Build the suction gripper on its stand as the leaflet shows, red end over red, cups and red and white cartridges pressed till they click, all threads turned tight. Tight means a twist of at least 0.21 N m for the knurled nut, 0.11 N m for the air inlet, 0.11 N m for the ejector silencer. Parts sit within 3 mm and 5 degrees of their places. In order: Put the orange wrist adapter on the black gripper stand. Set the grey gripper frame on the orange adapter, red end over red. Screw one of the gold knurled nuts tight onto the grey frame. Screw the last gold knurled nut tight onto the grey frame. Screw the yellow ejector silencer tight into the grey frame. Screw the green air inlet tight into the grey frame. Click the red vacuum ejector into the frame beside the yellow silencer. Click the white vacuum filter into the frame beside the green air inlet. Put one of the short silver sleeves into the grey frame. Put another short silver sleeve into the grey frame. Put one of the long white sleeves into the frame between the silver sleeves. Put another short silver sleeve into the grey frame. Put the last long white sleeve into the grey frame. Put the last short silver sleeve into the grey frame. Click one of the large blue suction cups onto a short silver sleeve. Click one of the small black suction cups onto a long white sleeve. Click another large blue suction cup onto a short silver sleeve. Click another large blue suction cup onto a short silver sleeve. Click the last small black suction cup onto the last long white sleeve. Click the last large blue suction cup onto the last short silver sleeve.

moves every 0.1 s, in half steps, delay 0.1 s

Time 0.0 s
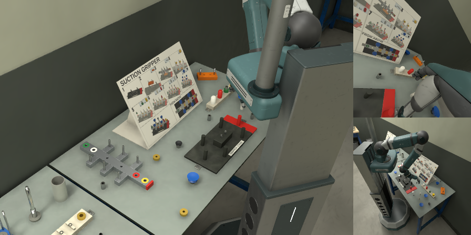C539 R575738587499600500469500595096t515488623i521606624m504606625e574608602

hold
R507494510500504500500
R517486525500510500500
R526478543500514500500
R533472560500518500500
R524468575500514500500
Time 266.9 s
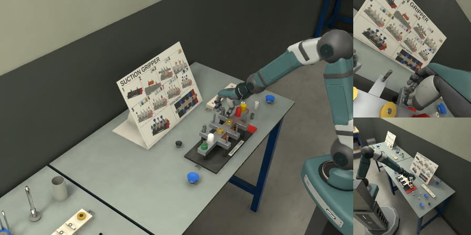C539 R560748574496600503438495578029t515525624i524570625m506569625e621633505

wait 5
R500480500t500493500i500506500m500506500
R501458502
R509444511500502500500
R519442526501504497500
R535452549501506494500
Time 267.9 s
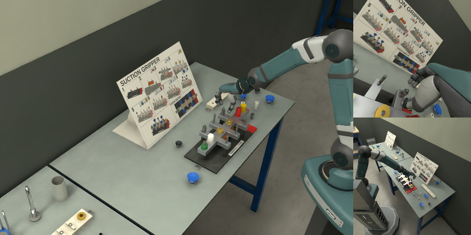C539 R561740575496600503439495579041t515519624i524575625m506575625e624631501

R549468570503508493500
R558492579503510493500
R559512581502510492500
R558530579502510492500
R556542576503508493500
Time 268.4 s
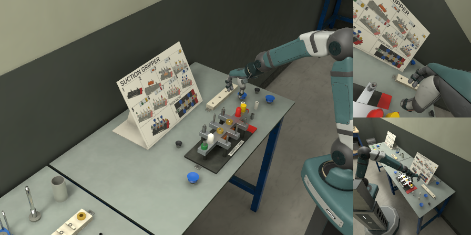C539 R573734592503600505444498583042t515518624i524575625m506575625e627631506

R552554567501506494500
R545560557501506494500
R536556546502504496500
R528548534502502496500
R518536519501502497500
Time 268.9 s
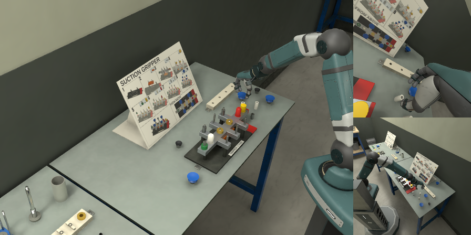C539 R585748609508600505450500586042t515518624i524575625m506575625e626640521

R509526511
R505514504
hold
hold
hold
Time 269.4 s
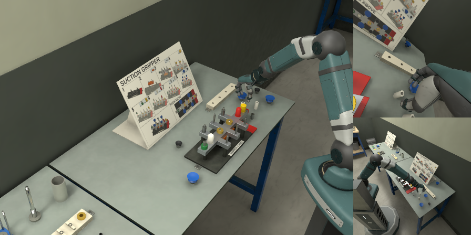C539 R588754612509599505450500587042t515518624i524575625m506575625e625643525

R500514500t500505500i500495500m500495500
R500530500
R500540500t500505500i500495500m500495500
R500540500t500504500i500495500m500495500
R500536500t500504500i500495500m500495500
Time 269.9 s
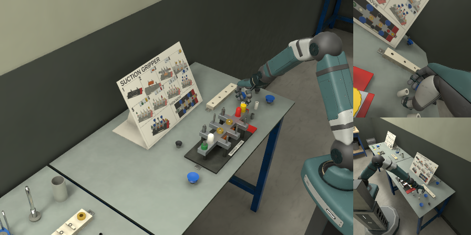C539 R588761612509599505450500587032t515523624i524570625m506570625e624645528

R500528500i500495500m500495500
R500520500t500504500i500495500m500495500
R500512500t500504500i500495500m500495500
Rt500504500i500494500m500495500
Rt500504500i500494500m500495500
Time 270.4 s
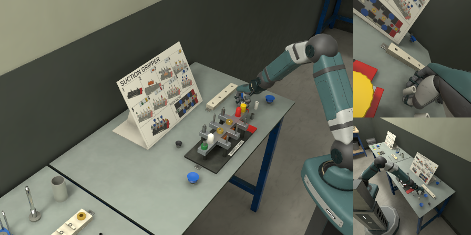C539 R588767612509599505450500587019t515528624i524562626m506562625e623649531

Rt500504500i500494500m500495500
Rt500504500i500494500m500495500
Rt500504500i500494500m500495500
Rt500499500m500495500
Rt500504499i499497499m500498499
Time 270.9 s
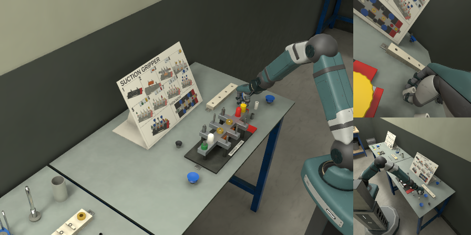C539 R588767612509599505450500587009t515532625i524555626m506556626e623649531

Rt501511497i499496498m500497498
R499498498t502518494i498494497m500495496
R497480495
R492460488500498500500t502516495i498491497m499492497
R483446475501496502500m499492496
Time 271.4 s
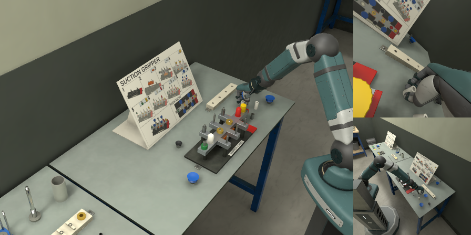C539 R587764611509599505450500587006t515534624i524555626m507556625e623648530

R470438462501494502500i498490496
R461430449499492503500t501515495m500492496
R456426441499490503500
R449430435499488503500
R446436430497488502500
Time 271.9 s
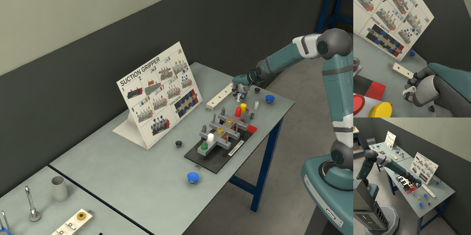C539 R578746599506600507444498583005t515534624i525553625m506555625e625637516

R444442427497488502500
R442446423498486504500
R437454420498484504500
R436462418498484504500
R436474418498484504500
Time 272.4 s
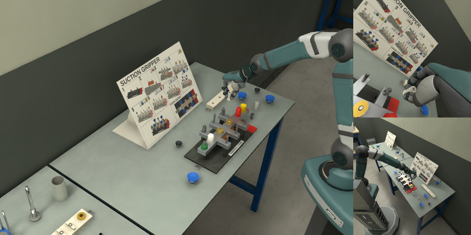C539 R563731579503600506433497575005t515534624i525553625m506555625e627629500

R437484420498484504500
R445498428498486504500
R455510443499488503500
R471518464498492501500
R485520481
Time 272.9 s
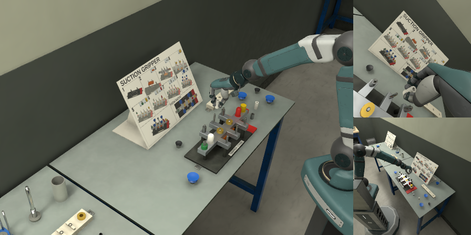C539 R550730561499600506424496565005t515534624i525553625m506555625e627628493

R493514493
hold
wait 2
R499500498
R501504497
R502508499
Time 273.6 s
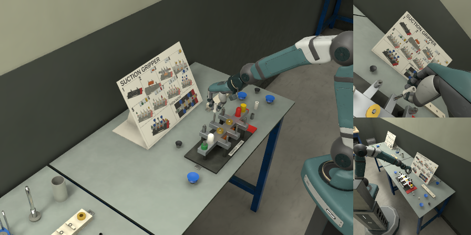C539 R548732560499600505424496565005t515534624i525553625m506555625e625628493

R502510499
R502512499
R502512499
R500512500
R500512500
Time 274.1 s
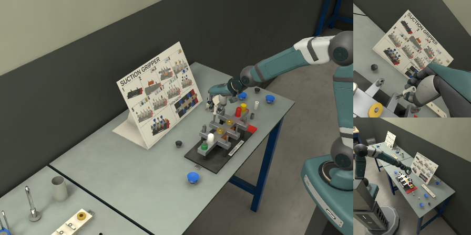C539 R549735560499600505424496565005t515534624i525553625m506555625e624628494

R500512500
R500512500t503516495
R500510500
R500510500
R500512500
